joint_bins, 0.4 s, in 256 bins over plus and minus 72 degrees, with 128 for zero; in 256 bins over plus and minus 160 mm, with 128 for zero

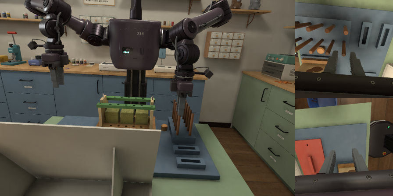R joints 134 51 -129 109 -79 23 51, 459 -276 214, 0 0 -100, -100 0 0, 36. L joints 119 34 -127 91 -69 23 54, 534 214 152, 0 0 -100, 100 0 0, 26. Torso joints 724. Base. Camera 1146 89 409, -94 0 -33, -2 100 5

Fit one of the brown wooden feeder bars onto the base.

128 128 128 128 128 128 128 84 126 128 128 128 129 127 128 61 128 128 128 128
